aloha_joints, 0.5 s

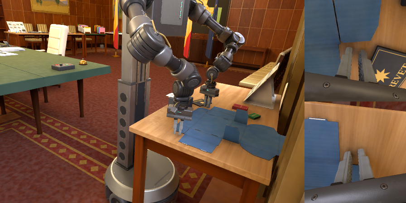R joints 55 36 -102 97 -59 -32 32, 380 -250 18, 0 0 -100, -91 -40 0, 13. L joints 58 26 -112 103 -59 -36 60, 337 184 18, 0 0 -100, -98 21 0, 13. Torso joints 896. Base. Camera 781 -1012 469, -55 76 -35, 79 61 7
[1.011, 0.456, -1.961, 1.796, -1.028, -0.628, 1.052, 0.12, 0.957, 0.626, -1.777, 1.697, -1.038, -0.551, 0.555, 0.12, 0.896, 0.000, 0.000, 0.000]

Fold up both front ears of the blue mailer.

[0.997, 0.420, -1.954, 1.762, -1.030, -0.629, 1.057, 0.12, 0.943, 0.594, -1.774, 1.679, -1.036, -0.566, 0.567, 0.12, 0.896, 0.000, 0.000, 0.000]
